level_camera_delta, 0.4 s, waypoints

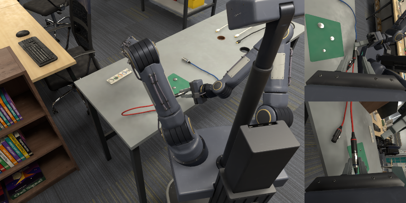R 123 847 870, -70 54 47, -26 -81 53, 18. L 20 756 894, 67 71 -21, 41 -58 -70, 42. Base. Camera 912, -3 72 69, 100 4 0

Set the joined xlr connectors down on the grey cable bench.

R501512503469505487482 L488479506518501511500 B501499500
